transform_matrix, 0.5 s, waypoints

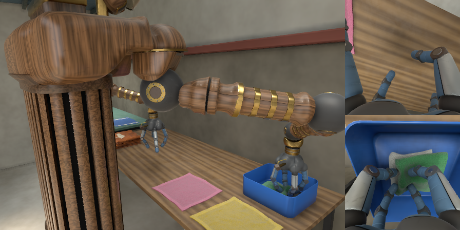R 696 -359 64, 0 2 -100, 76 65 1, 45, tips 0 -32 179, 33 0 179, 0 33 179, -32 0 179. L 469 375 149, 0 0 -100, -86 51 0, 67, tips 0 44 179, 146 0 157, 0 -43 179, -146 0 157. Base. Camera -314 -770 649, 62 76 -22, 77 -64 -4
right matrix: -0.647 0.763 0.000 0.696 0.763 0.647 0.022 -0.359 0.017 0.014 -1.000 0.064; gripper: 0.045; thumb: 0.000 -0.032 0.179; index: 0.033 0.000 0.179; middle: 0.000 0.033 0.179; ring: -0.032 0.000 0.179
left matrix: -0.508 -0.862 0.001 0.469 -0.862 0.508 -0.004 0.375 0.003 -0.003 -1.000 0.149; gripper: 0.067; thumb: 0.000 0.044 0.179; index: 0.146 0.000 0.157; middle: 0.000 -0.043 0.179; ring: -0.146 0.000 0.157
base: 0.000 0.000 0.000

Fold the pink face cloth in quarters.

right matrix: -0.647 0.763 0.003 0.694 0.763 0.647 0.003 -0.348 0.000 0.004 -1.000 0.129; gripper: 0.055; thumb: 0.000 -0.037 0.179; index: 0.038 0.000 0.179; middle: 0.000 0.038 0.179; ring: -0.038 0.000 0.179
left gripper: 0.068; middle: 0.000 -0.044 0.179; ring: -0.147 0.000 0.157
